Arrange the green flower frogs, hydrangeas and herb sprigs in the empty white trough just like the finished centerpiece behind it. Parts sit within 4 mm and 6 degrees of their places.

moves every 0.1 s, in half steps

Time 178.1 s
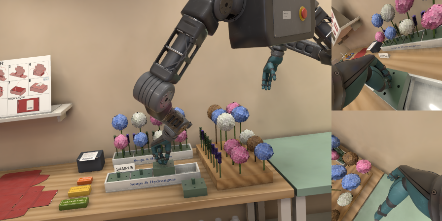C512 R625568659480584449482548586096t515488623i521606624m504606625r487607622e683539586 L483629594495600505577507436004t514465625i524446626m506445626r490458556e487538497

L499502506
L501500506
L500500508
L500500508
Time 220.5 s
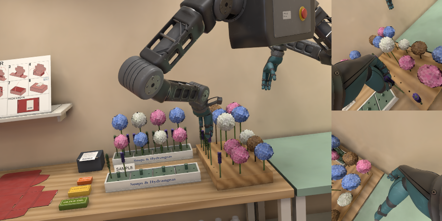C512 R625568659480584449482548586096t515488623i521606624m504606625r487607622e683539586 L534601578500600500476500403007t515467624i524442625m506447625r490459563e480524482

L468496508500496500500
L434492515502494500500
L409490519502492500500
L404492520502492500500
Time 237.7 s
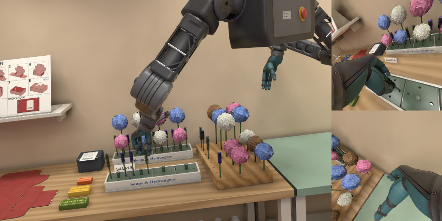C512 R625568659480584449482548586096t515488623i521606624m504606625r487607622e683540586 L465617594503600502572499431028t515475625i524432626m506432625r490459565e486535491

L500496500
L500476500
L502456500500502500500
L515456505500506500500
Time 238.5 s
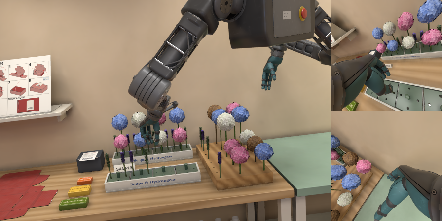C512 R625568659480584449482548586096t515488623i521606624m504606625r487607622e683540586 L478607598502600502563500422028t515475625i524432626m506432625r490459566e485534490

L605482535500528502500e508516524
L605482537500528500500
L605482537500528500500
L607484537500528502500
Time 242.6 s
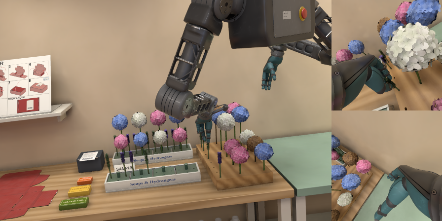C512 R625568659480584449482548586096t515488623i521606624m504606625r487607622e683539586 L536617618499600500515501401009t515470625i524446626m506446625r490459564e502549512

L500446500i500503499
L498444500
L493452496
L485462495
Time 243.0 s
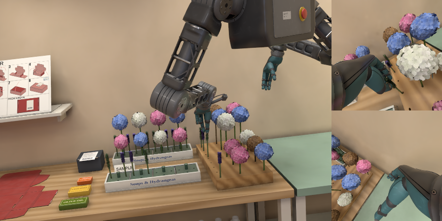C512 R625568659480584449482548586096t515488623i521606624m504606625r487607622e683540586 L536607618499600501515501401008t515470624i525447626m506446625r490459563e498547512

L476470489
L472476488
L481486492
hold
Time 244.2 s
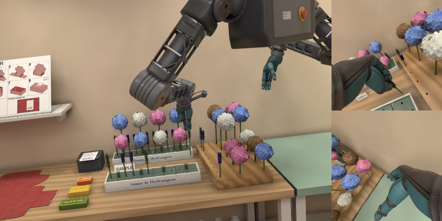C512 R625568659480584449482548586096t515488623i521606624m504606625r487607622e683540586 L512599609501600502510502401008t515469624i525447626m506446625r490459563e483535500

L391500462504508499500e454436454
L393500465504508499500e459436461
L395502465502506498500
L402504468502506498500
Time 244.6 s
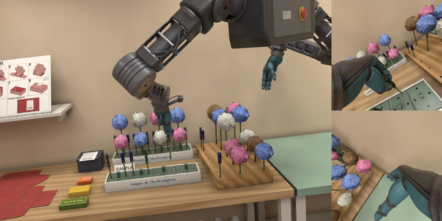C512 R625568659480584449482548586096t515488623i521606624m504606625r487607622e683539586 L489599602502600504505504400008t515469624i525447626m506446625r490459563e474521491

L416508471502506498500
L443516481
L467522489
L489518496
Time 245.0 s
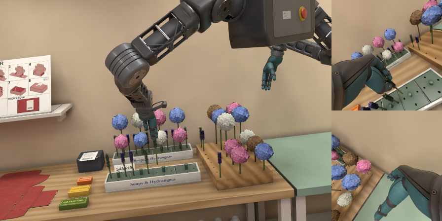C512 R625568659480584449482548586096t515488623i521606624m504606625r487607622e683539586 L477601597503600505502505400008t515469624i525447626m506446625r490459563e471515489

hold
hold
hold
hold
L501506486
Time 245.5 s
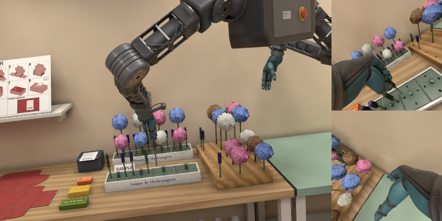C512 R625568659480584449482548586096t515488623i521606624m504606625r487607622e683539586 L476603597503600505502505400008t515469624i525447626m506446625r490459563e471516489

L501514476
L500520482
L496522497502502500500
L497522505
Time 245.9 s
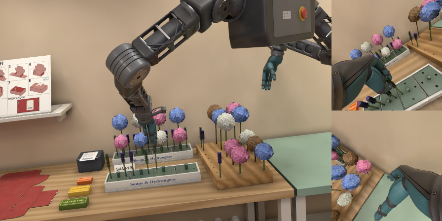C512 R625568659480584449482548586096t515488623i521606624m504606625r487607622e683539586 L475607594503600506502506400008t515469624i525447626m506446625r490459563e472516488

L497520505500500500500
L497520505
L497520504
L500514502
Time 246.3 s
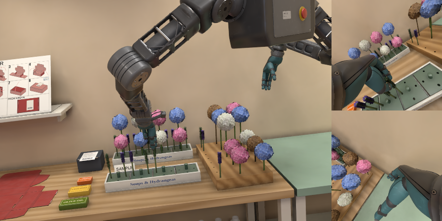C512 R625568659480584449482548586096t515488623i521606624m504606625r487607622e683539586 L475610595503600506502506400008t515469624i525447626m506446625r490459563e472518490

hold
hold
hold
L496510499
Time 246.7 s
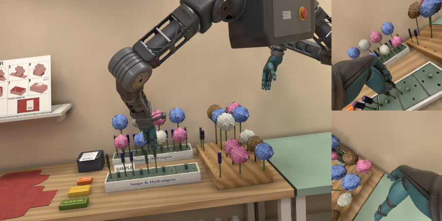C512 R625568659480584449482548586096t515488623i521606624m504606625r487607622e683539586 L475612595503600506502506400008t515469624i525447626m506446625r490459563e472519491

L492522500500500498500
L492528500
L492526500500500498500
L496516501
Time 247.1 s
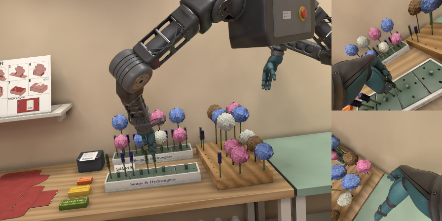C512 R625568659480584449482548586096t515488623i521606624m504606625r487607622e683539586 L473617595505600506502506400008t515469624i525447626m506446625r490459563e472520493

L498506502
hold
hold
Lt502498499
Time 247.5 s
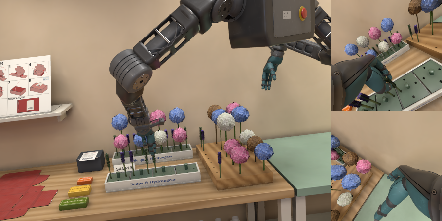C512 R625568659480584449482548586096t515488623i521606624m504606625r487607622e683539586 L473618595504600506502506400008t515469624i525447626m506446625r490459563e472520494

Lt501499500i500501500
Lt500501500i500499500m500499500
Lt500503500i500497500m500496500
Lt500505500i500495500m500494500
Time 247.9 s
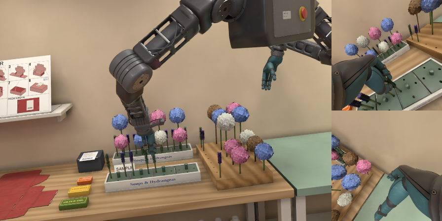C512 R625568659480584449482548586096t515488623i521606624m504606625r487607622e683539586 L473618595504600506502506400012t515472624i525445626m506444625r490459563e472520494

Lt500509500i500485500m500488501r500500501
Lt500504500i499488500r500500502
Lt500499500m500493500
Lr500500502
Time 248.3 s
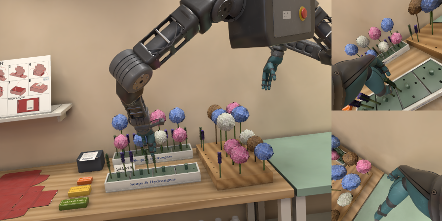C512 R625568659480584449482548586096t515488623i521606624m504606625r487607622e683539586 L473618595504600506502506400028t515476624i524432626m506433625r490459565e472520494

hold
L500496500m500499500
L498474500
L501454496
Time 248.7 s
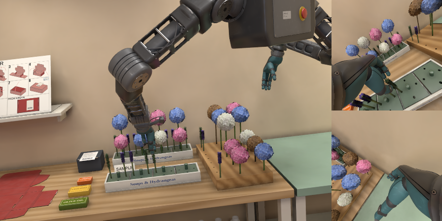C512 R625568659480584449482548586096t515488623i521606624m504606625r487607622e683539586 L473614595504600506502506400027t515474624i524432626m506432625r490459566e472519493

L516454491498496500500
L538470481498490500500
L565476472498482500500
L583476463498476502500
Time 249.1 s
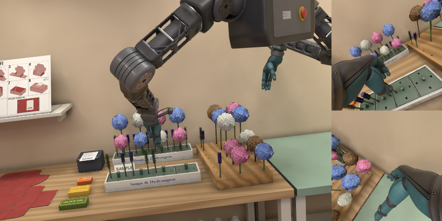C512 R625568659480584449482548586096t515488623i521606624m504606625r487607622e683539586 L483607590504600505511504401027t515474624i524432626m506432625r490459566e475519485

L596478460498474502500
L600480459498472502500e544524454
L600482457498472502500
L601486455498472502500
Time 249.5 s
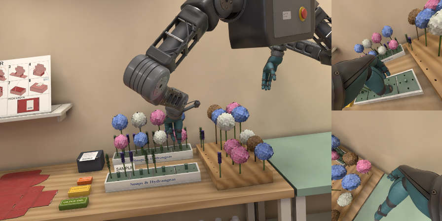C512 R625568659480584449482548586096t515488623i521606624m504606625r487607622e683540586 L504603581502600504531503405027t515474624i524432626m506432625r490459566e484524474

L601490451498472502500
L601490451498472502500
L601488451496474501500
L599488452496474501500e572532477
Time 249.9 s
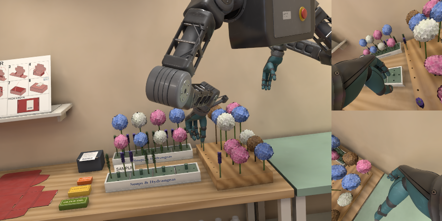C512 R625568659480584449482548586096t515488623i521606624m504606625r487607622e683540586 L523601571501600502548502412027t515474624i524432626m506432625r490459566e499531467

L590490459497476504500e569528483
L576494464498480502500
L554506476498486502500
L531518486498492502500
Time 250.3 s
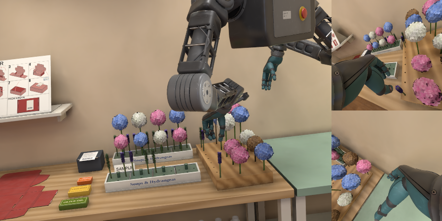C512 R625568659481584449482548586096t515488623i521606624m504606625r487607622e683539586 L539600564499600501561501421027t515474624i524432626m506432625r490459566e512536463

L513516494
hold
hold
hold
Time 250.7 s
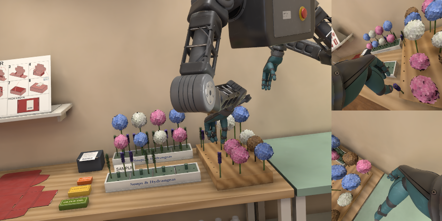C512 R625568659480584449482548586096t515488623i521606624m504606625r487607622e683539586 L541602563499600500562501422027t515474624i524432626m506432625r490459566e514537463

L498524500500500498500
L496546499500498498500
L496554499
L498552500
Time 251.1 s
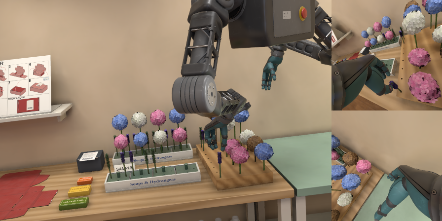C512 R625568659480584449482548586096t515488623i521606624m504606625r487607622e683539586 L540611563500600500563501422027t515474624i524432626m506432625r490459566e515538464

L498550500
L500544500
L500526500
hold
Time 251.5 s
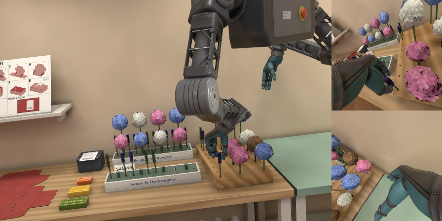C512 R625568659480584449482548586096t515488623i521606624m504606625r487607622e683539586 L540619563500600501563500422027t515474624i524432626m506432625r490459566e517539466

hold
hold
Lt500495500i500507499m500504500
hold
Lt500495500i500506500m500504500
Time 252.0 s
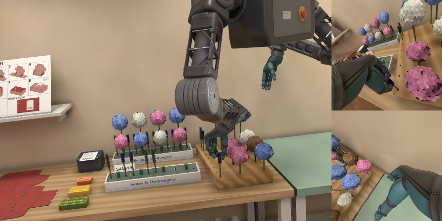C512 R625568659480584449482548586096t515488623i521606624m504606625r487607622e683539586 L540619563500600501563501422019t515470624i524438625m506435625r490459566e516539466

Lt500496500i500504500m500505500
Lt500496500i500504500
Lt500495500i500505500m500505500
Lt500501500i500505500m500505500
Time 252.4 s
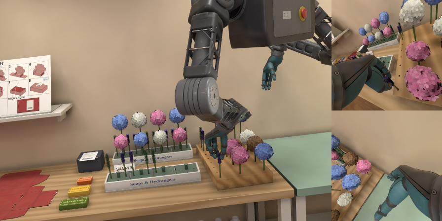C512 R625568659480584449482548586096t515488623i521606624m504606625r487607622e683539586 L540618563500600500563500422011t514467625i524442626m506441625r490459566e516539465

L500500502t500501500i499500500m500505500
Lm500505500
Li500499500m500505500
Lt501497500i500501500m501500500
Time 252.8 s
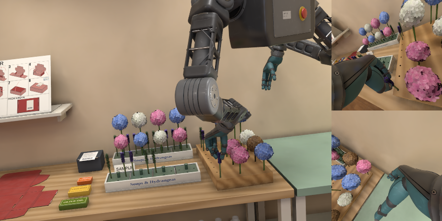C512 R625568659480584449482548586096t515488623i521606624m504606625r487607622e683539586 L540618563500600500563500422011t515469625i524442626m506446626r490459566e516539466

Lt501494498i500503499m500500499r500500499
L500496500i500502499r500500498
L500478500t500495499i500503499m500502499e488496498
L500460500r500500498
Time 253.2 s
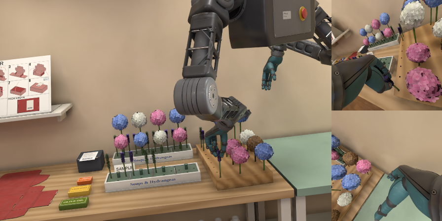C512 R625568659480584449482548586096t515488623i521606624m504606625r487607622e683539586 L540615563500600501563501422008t515467624i524443625m506445625r490459564e516539465

L500446500
L500444500
L493452505
L486462509
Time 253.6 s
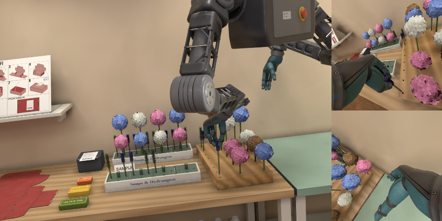C512 R625568659480584449482548586096t515488623i521606624m504606625r487607622e683540586 L539605563500600501563500422008t515467625i524443625m507445625r490459563e514537464

L480470517
L476476520
L483486515
hold
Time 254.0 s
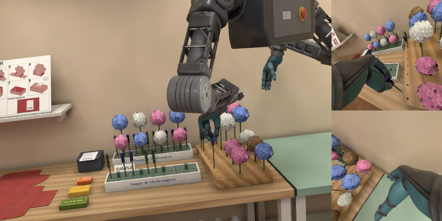C512 R625568659480584449482548586096t515488623i521606624m504606625r487607622e683540586 L536600566500600500563500422008t515467625i524443625m507445625r490459563e511537465

hold
hold
L474496517
L446494534e467500522
L423494550500500498500
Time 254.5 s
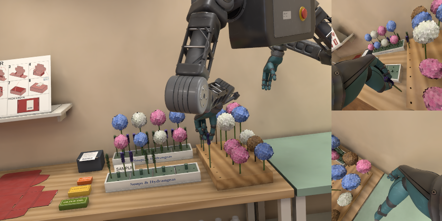C512 R625568659480584449482548586096t515488623i521606624m504606625r487607622e683539586 L530600570500600501563501422008t515467625i524443625m507445625r490459563e508537467

L413496556
L408498561
L406498561502500498500
L408500561e459500541
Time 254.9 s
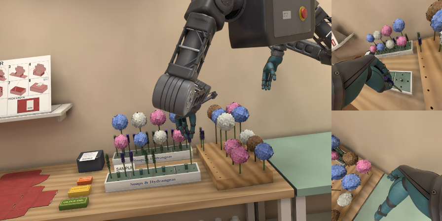C512 R625568659480584449482548586096t515488623i521606624m504606625r487607622e683539586 L511599583501600501563500422008t515467625i524443625m507445625r490459563e500538475

L409500557
L416502553
L430506543500500498500
L453516530
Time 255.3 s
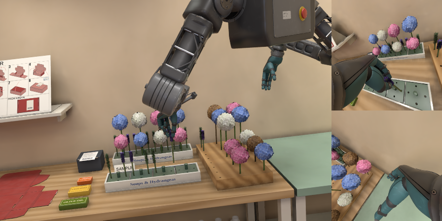C512 R625568659480584449482548586096t515488623i521606624m504606625r487607622e683539586 L495599593502600501563500422008t515467625i524443625m507445625r490459563e494538484

L474522517
L491518506502500500500
hold
hold
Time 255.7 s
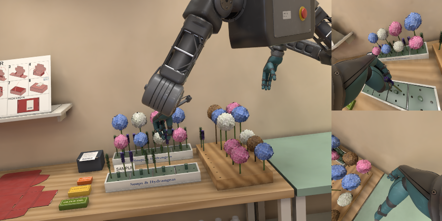C512 R625568659480584449482548586096t515488623i521606624m504606625r487607622e683539586 L490603596503600502562500422008t515467625i524443625m507445625r490459563e494539486

hold
L510504492
L519510485
L513516488
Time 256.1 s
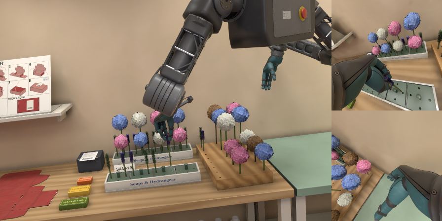C512 R625568659480584449482548586096t515488623i521606624m504606625r487607622e683539586 L492604594502600502563500422008t515467625i524443625m507445625r490459563e495539484

L500520498
L493522503
L495522503
L496520501
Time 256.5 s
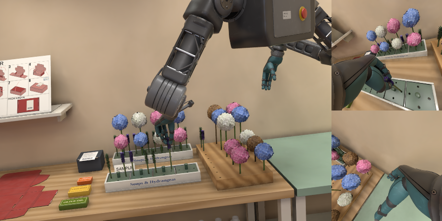C512 R625568659480584449482548586096t515488623i521606624m504606625r487607622e683539586 L491608595502600502563500422008t515467625i524443625m507445625r490459563e496540485

L498520500
L498514500
hold
hold
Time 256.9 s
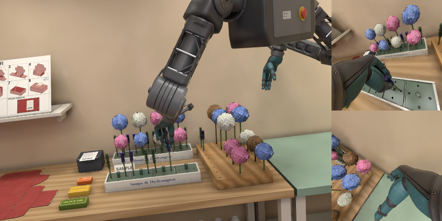C512 R625568659480584449482548586096t515488623i521606624m504606625r487607622e683539586 L491611594502600502562500422008t515467625i524443625m507445625r490459563e496541485

hold
L498512502
L495524503498500498500
L495530503
